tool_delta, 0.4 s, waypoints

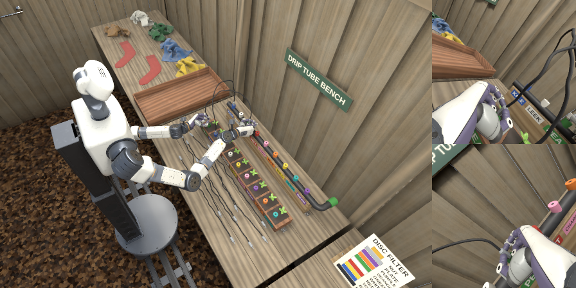R 188 1209 1092, 25 18 95, 96 8 -27, 0, tips 18 36 105, 19 56 108, 7 45 63, -10 43 55, -22 42 50. L -50 1273 1137, 97 26 0, -2 5 -100, 0, tips 21 -37 106, 20 -58 110, 7 -46 62, -10 -44 56, -23 -42 50. Base. Camera 2204, -1 80 60, 100 1 0

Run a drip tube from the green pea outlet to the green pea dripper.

R489500503500499501501t503524487i507474475m500500500r500500500l501500500 L495496508500500500499t501486492i502517490m500501501r500500500l500500500 B500500500
